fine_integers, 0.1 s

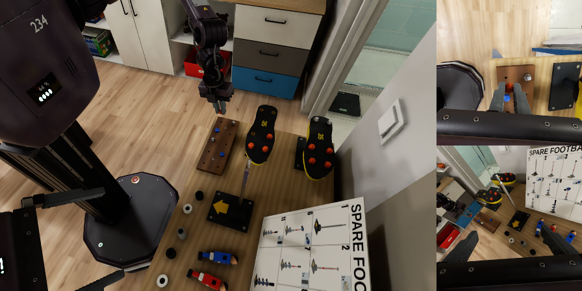R 369 -240 335, 53 64 -56, 56 -76 -33, 110. L 411 295 77, 17 3 -99, 97 -16 16, 14. Base. Camera 550 -282 669, -15 57 -81, 97 25 0
36941,-23995,33461,-23021,-5522,-10114,11000,41121,29504,7729,23172,19749,2252,1421,0,0,0

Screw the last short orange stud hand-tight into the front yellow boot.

36941,-24001,33462,-23032,-5521,-10108,11000,41282,29177,12721,19519,22253,3047,834,4,-6,-2
